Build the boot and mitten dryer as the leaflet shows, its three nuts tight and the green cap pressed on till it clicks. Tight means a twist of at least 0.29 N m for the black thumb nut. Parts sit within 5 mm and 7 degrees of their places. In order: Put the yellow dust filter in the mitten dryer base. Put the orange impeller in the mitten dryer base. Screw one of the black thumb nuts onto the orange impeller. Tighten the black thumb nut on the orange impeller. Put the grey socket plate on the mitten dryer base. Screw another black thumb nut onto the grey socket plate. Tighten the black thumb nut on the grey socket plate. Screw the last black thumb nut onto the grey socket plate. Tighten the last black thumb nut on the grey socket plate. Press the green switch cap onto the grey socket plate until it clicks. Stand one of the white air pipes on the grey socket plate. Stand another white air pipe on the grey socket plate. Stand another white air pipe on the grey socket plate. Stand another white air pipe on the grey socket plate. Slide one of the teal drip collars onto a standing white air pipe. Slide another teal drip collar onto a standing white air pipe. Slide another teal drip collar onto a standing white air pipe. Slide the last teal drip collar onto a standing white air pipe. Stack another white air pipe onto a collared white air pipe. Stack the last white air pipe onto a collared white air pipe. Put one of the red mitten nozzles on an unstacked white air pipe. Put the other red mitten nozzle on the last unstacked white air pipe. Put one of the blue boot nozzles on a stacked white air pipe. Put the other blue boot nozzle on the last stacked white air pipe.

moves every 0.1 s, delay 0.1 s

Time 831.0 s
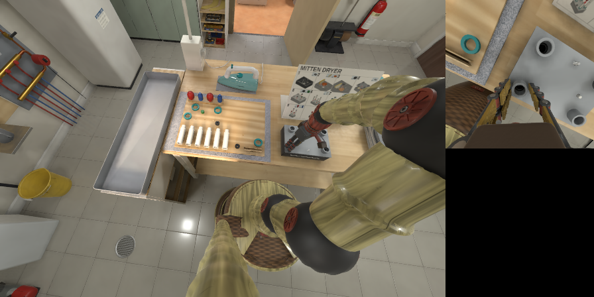C568 R590677328500600499591500541048e556531267

hold
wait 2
R500489499500500500493
R498480499
R490475500500499500500
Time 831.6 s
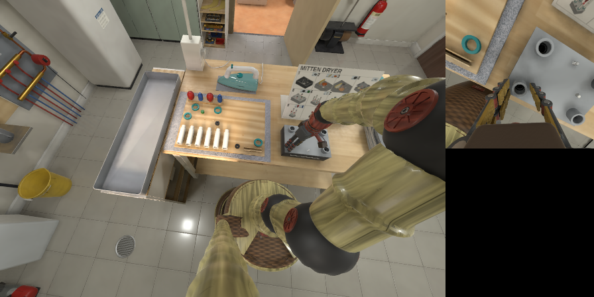C568 R590675328500600499591500541048e555531266

R479479500500497501500
R463485502500492501500
R450491503500488500500
R442496504500485500500
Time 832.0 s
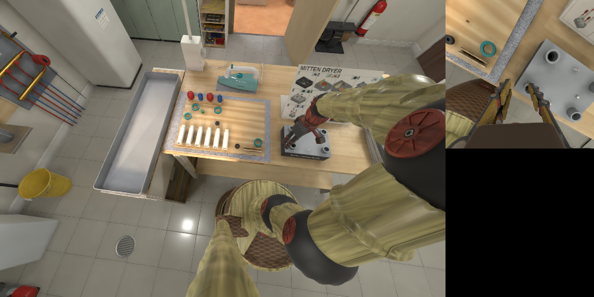C568 R577668330501600499587500549041e549528258

R440499504500484501500
R440502504500484502500
R440504504501484502500
R441506504501484502500
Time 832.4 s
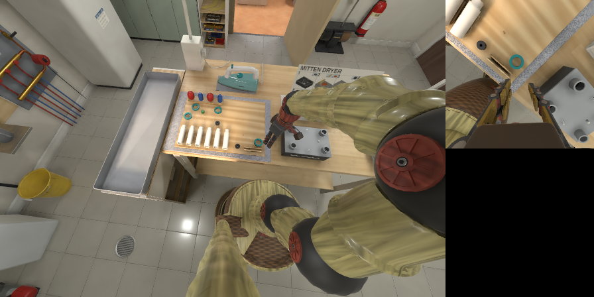C568 R553669332501600499574499567041e546528256

R441507503500484502500
R441510503500484502500
R443512504500484502500
R451516503501487502500
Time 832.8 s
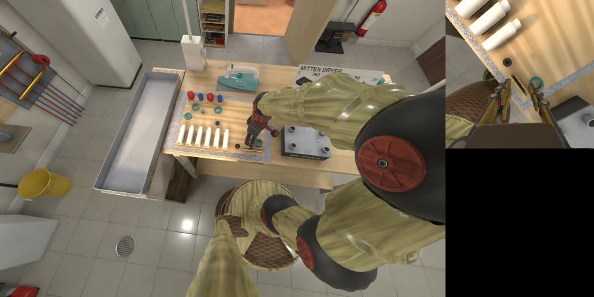C568 R529673334502600500558499581041e542529261

R461518502500491502500
R477519501500495502500
R490518500
R498511499
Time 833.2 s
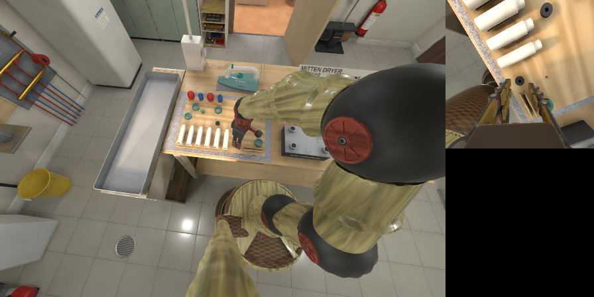C568 R519680334501600499551500586041e538532269

R500503499
hold
hold
hold
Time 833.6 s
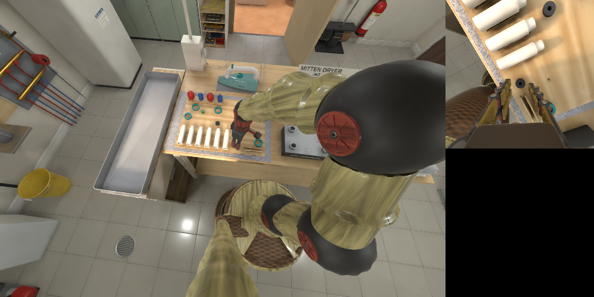C568 R518682334500600500551500586041e538532270

R502508500
R502517500
R502521499
R501517499
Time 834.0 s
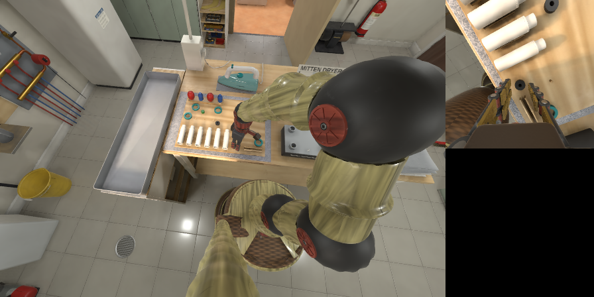C568 R518686335500600499551500586041e537533273

R501510498
hold
hold
R501498499501500500460
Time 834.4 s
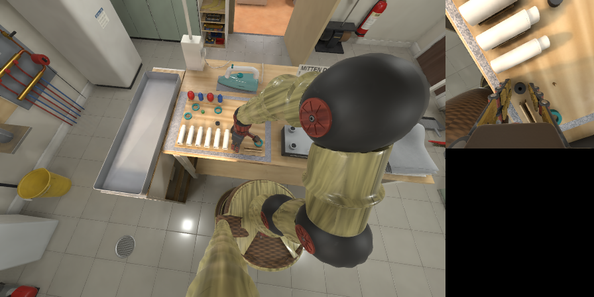C568 R518690334500600500551500586041e536535277

hold
hold
hold
hold
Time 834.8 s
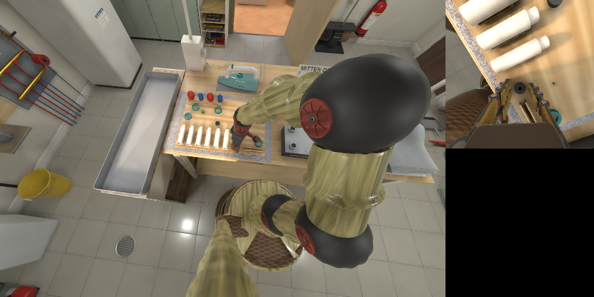C568 R518690335500600500551500586035e536535277

hold
hold
hold
hold
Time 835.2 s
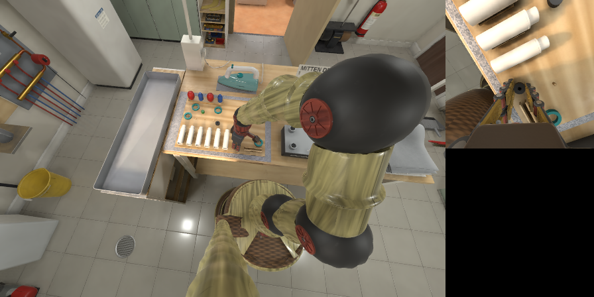C568 R518690334500600500551500586026e536535277

hold
hold
hold
R502498499
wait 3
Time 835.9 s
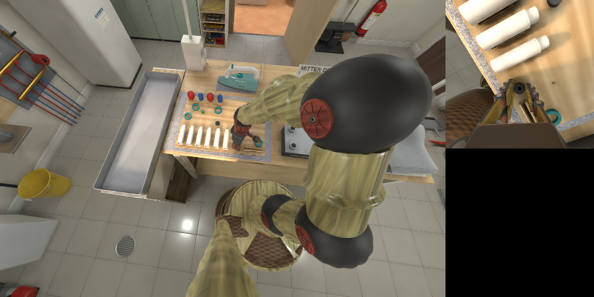C568 R519690334500600500551500586025e536535277

R501490499
R502481499
R510475501500499500500
R521475502500498500500
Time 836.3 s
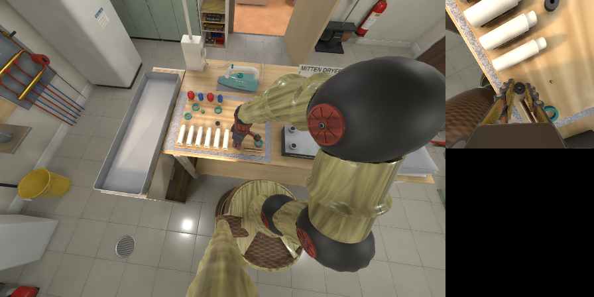C568 R520685335500600501550499586025e538533272

R535477507500495500500
R546479509500492500500
R553483510499490499500
R555484510500489499500
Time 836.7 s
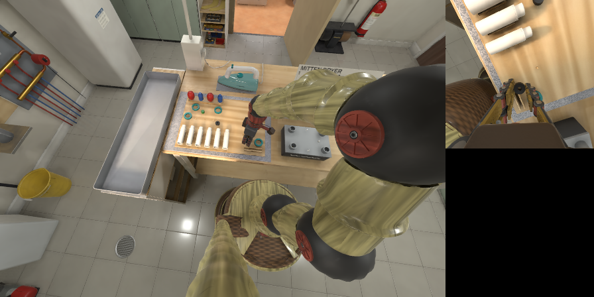C568 R533677338499600501543500590025e542531268

R555487510500489498500
R555488510500489498500
R555489510500489498500
R555489510500489499500
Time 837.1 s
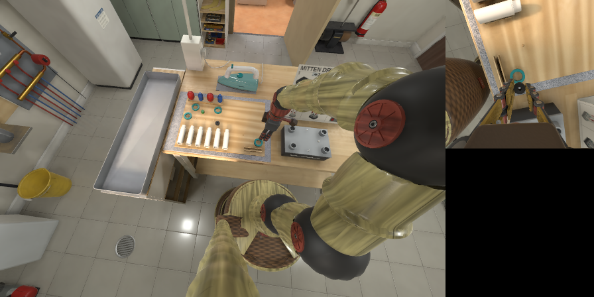C568 R555672342499600500529500596025e547530267

R556489510501489499500
R556490510500489498500
R556490510500489498500
R556490511500489498500
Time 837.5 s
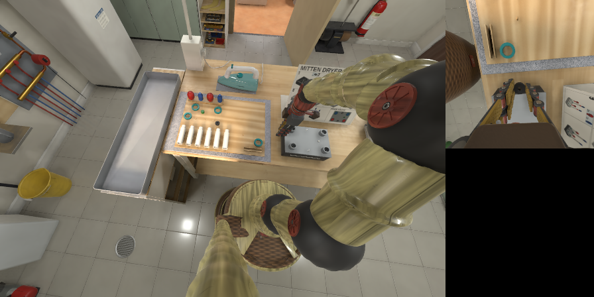C568 R579668346499600500513500599025e554531271

R556492510500489499500
R555493510500489499500
R554496510501489499500
R552498510501490498500
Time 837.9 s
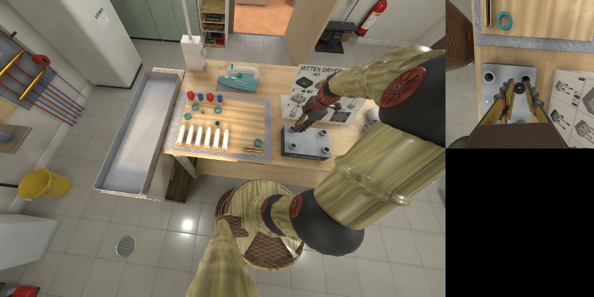C568 R598665350499600500499500600025e559532275

R543504507500493498500
R532508506
R518513503500499499500
R507514501
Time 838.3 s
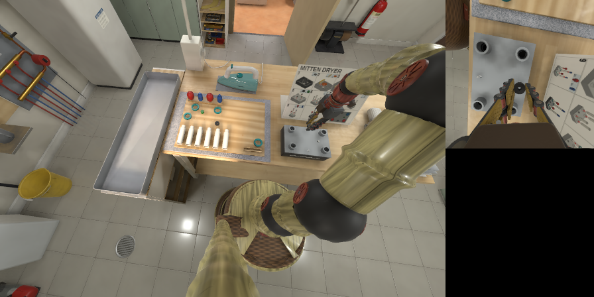C568 R615669353499600500491500600025e568536283

R501509499
hold
hold
hold
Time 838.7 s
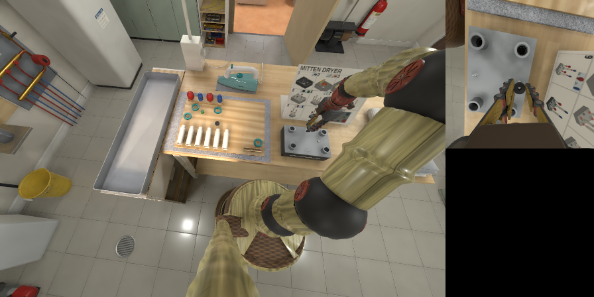C568 R615671353500600500491500600025e570537284

hold
R498499500
hold
hold
hold
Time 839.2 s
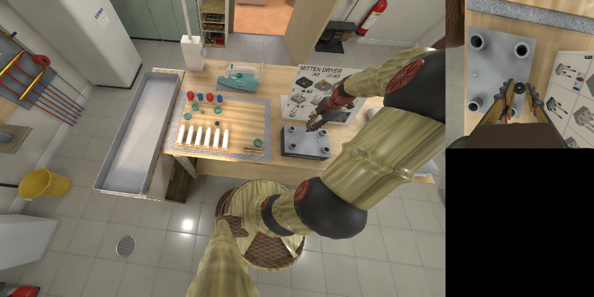C568 R615671353500600500491500600025e569537284

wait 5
R499504499
R500509499
R500512499
R500509499
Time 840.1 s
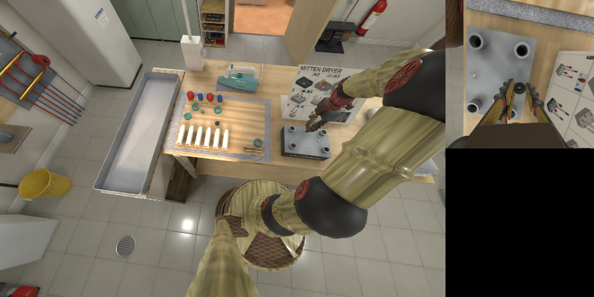C568 R615674353500600500491500600025e571538286

R499505499
hold
hold
R499505499500522500500
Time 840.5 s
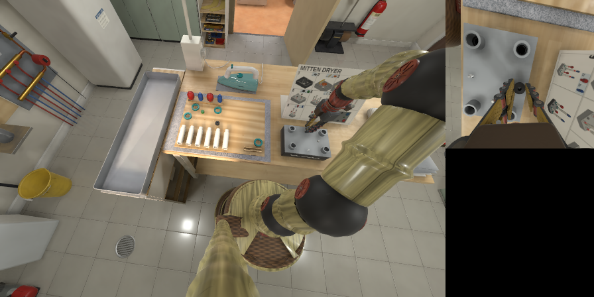C568 R616675354500600501491499600025e571539287

R499505499500544500500
R498505498500556500500
R498505498500557500500
R498505498500558501500
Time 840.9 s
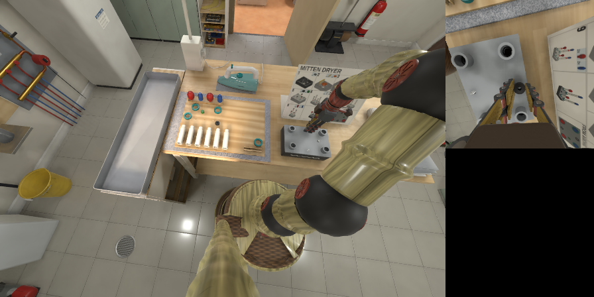C568 R616675354500600500537499593025e571539287

R498505498500559501500
R497505498500559501500
R497505498500558500500
R497505499500558500500
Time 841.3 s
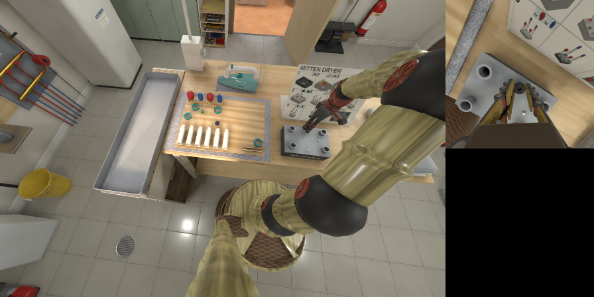C568 R616675354500600500593500538025e571539287

R497505499500558501500
R497505499501558501500
R498505499501558500500
R498505498500558500500
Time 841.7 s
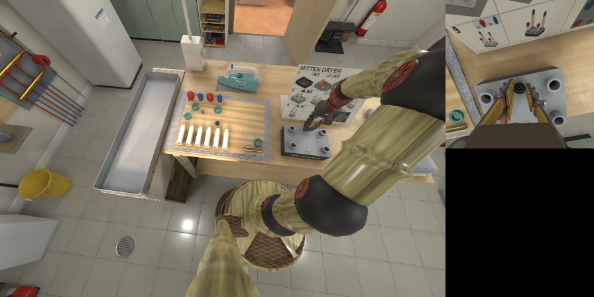C568 R616675354500600500592500461025e571539287

R498505499500558501500
R498506499501559501500
R498506499501559500500
R498506498500558500500
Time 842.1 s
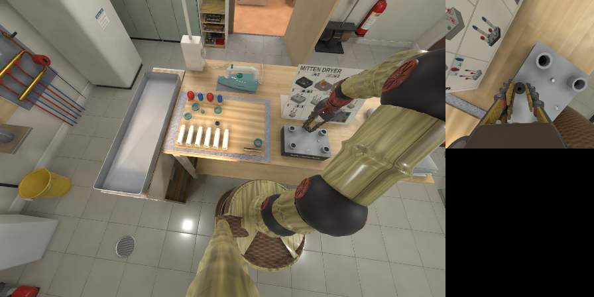C568 R616675354500600500526500404025e571539287

R498506498500558500500
R498506498500558501500
R498506498500558500500
R498506498500558500500
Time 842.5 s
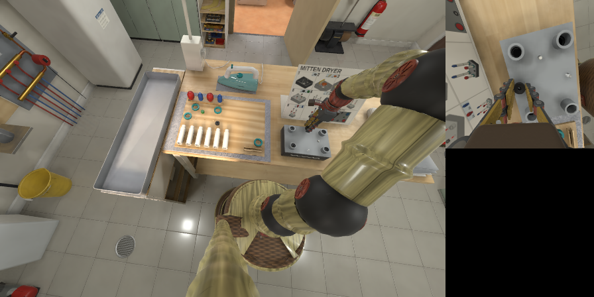C568 R616675354500600500450500414025e571539287

R498505498500558500500
R498505498501558500500
R498505498500559500500
R498505498500559500500
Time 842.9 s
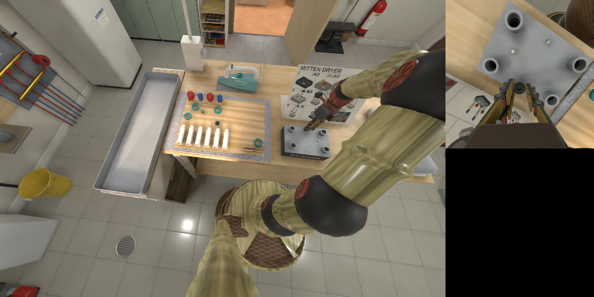C568 R616675354500600500406500466025e571539287

R498505498500555501500
R498505498500536500500
R498505498500515500500
hold
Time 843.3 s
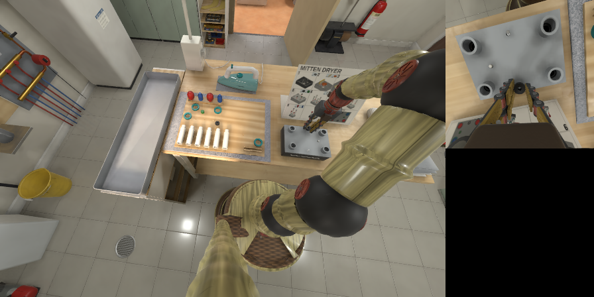C568 R615675354500600500407500536025e571539287

hold
R498502498
R499500498
R499499497
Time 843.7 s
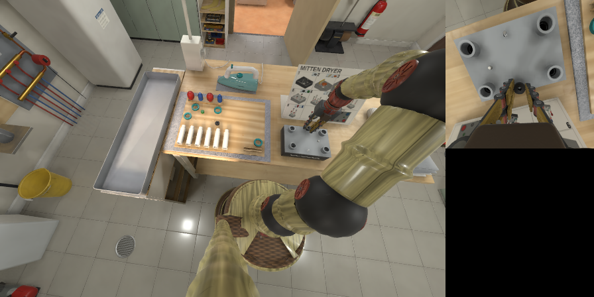C568 R615675354500600501407500536025e571539286

R500499497
R500499498
R499499499
R498499500
hold
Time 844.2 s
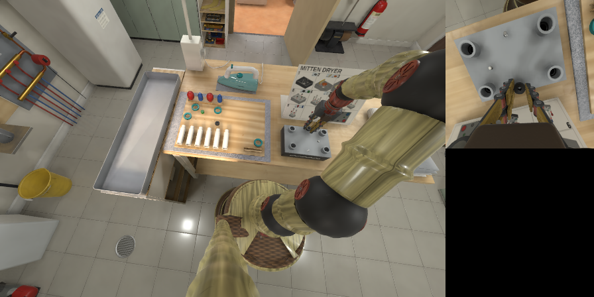C568 R615675354500600500407500536025e570539286

R497499499
hold
R498499498
R498499497
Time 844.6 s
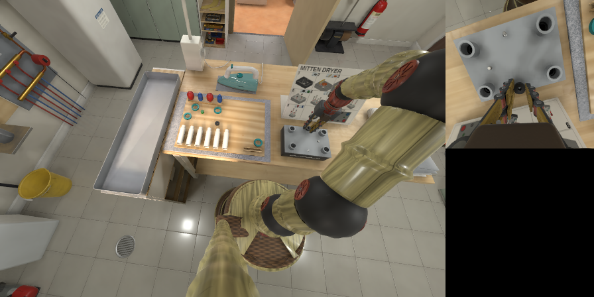C568 R615675354500600501407500536025e570538285

R499499497
R500499497
R501499499
R502499499
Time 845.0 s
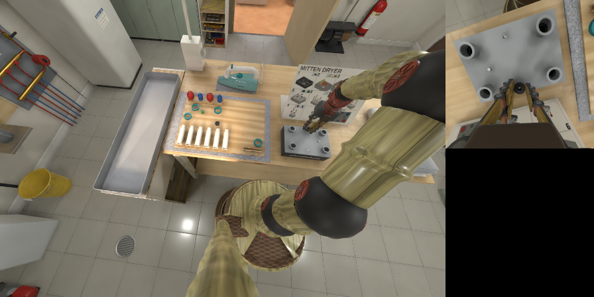C568 R615675353500600501407500536025e570538285

R502499500
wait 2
R501500500
R500501500
R500503500
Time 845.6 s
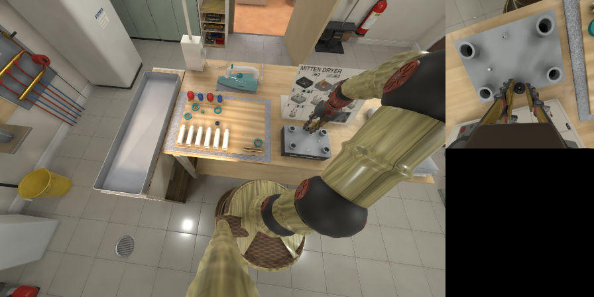C568 R615675353500600500407500536025e571539286

hold
hold
R501497500500498500500
R501493500500495500500
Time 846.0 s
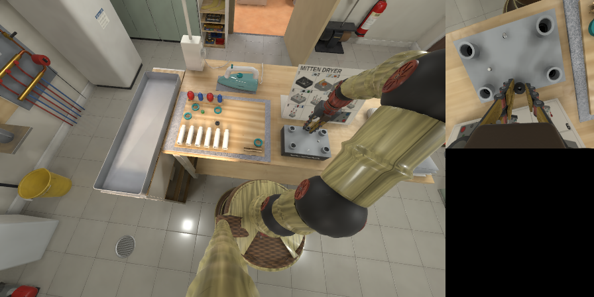C568 R615675354500600500407500536025e571539286

R501491500501490499500
R499493498500486500500
R498496498500483500500
R499498499500481500500
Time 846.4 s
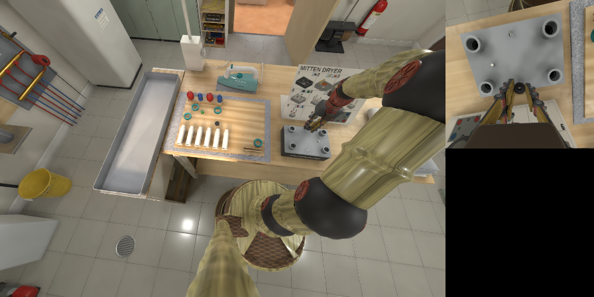C568 R615673353500600500402500522025e570538285

R499498499500480500500
R499498499500479500500
R499498499500479500500
R499498499500480500500
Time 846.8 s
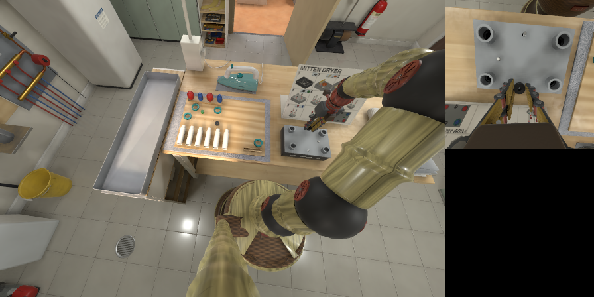C568 R615673353500600500400500493025e570538284

R499498499500480500500
R500498499501480500500
R500498499501480500500
R499497499500480500500
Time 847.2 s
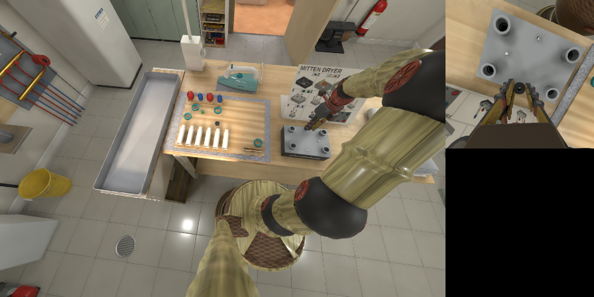C568 R615673353500600500405500469025e570538284

R499497499500479499500
R499498499500479499500
R499498499500480500500
R499498499500480500500
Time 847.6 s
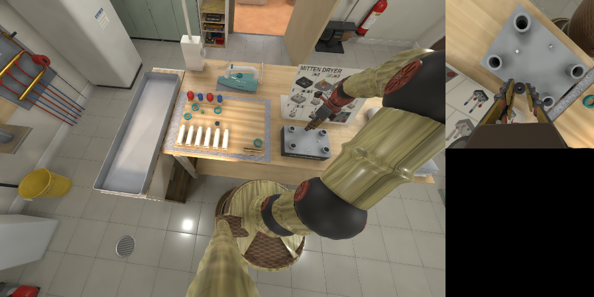C568 R615672353500600500418500443025e570538284

R499498499500480500500
R499498499500480500500
R499498499500480500500
R499498499500479500500
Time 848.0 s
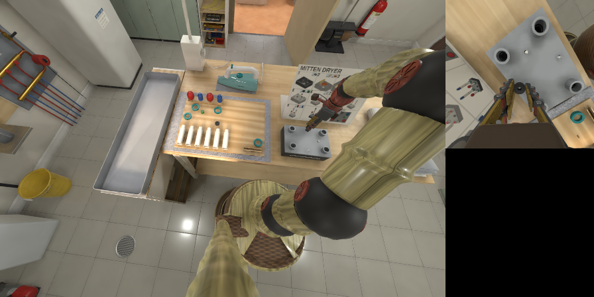C568 R615672353500600500437500423025e570538284

R499498499500479500500
R499497499500480500500
R499497499501480500500
R499498499501480500500
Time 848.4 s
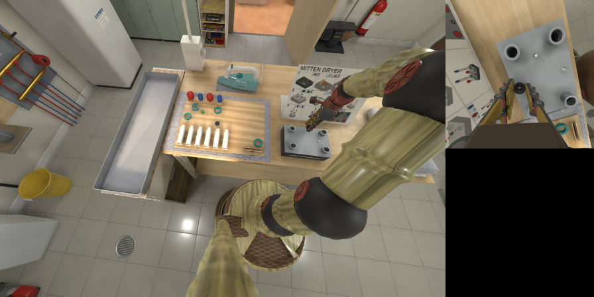C568 R615672353500600500465500406025e570538284

R499498499500480500500
R500498499500480499500
R500498499500480499500
R499498499500479500500
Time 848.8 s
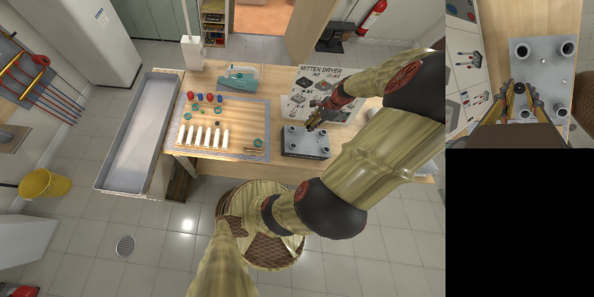C568 R615672353500600501492501400025e569538284

R499498499500479500500
R499498499500480500500
R499498499500480500500
R499497499500480500500
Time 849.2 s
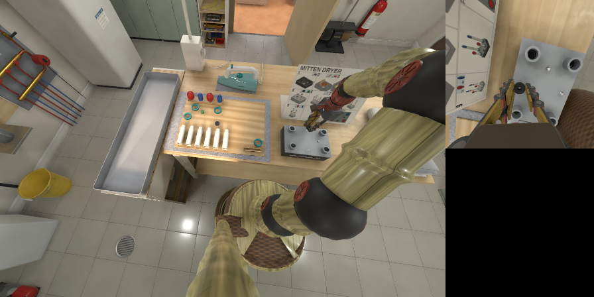C568 R615672353500600500521500402025e569538284

R499497499500480500500
R499498499500480500500
R499498499500480500500
R499498499500479500500
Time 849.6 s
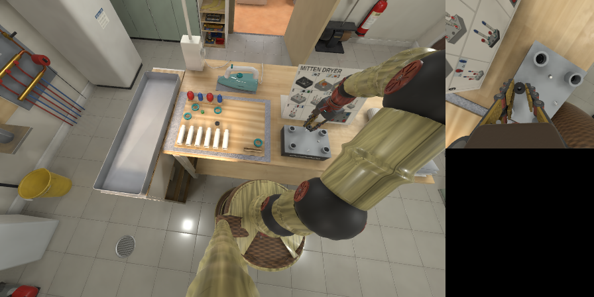C568 R615671353500600500548500412025e570538284

R499498499500479500500
R499498499500480500500
R499498499501480499500
R499497499501480499500
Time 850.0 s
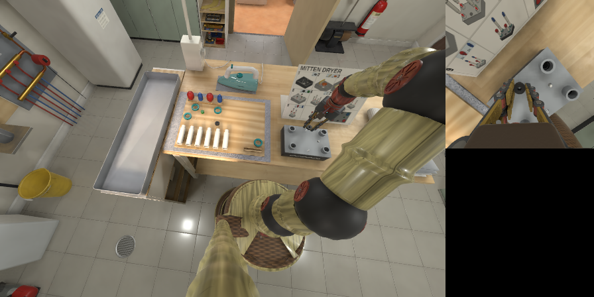C568 R615671353500600500568500427025e569538284

R499497498500480500500
R499498499500480500500
R500499499500480500500
R499498499500479500500
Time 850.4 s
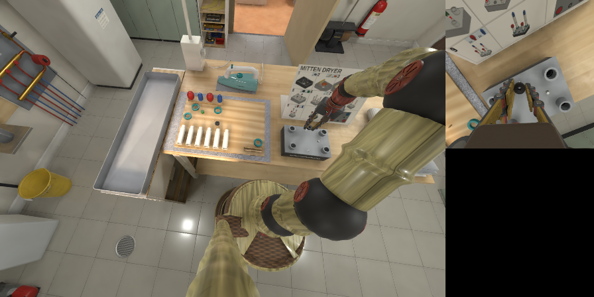C568 R615671353500600500586500449025e569537284

R499497499500479500500
R499497499500480500500
R499498499500480500500
R499498499500480500500
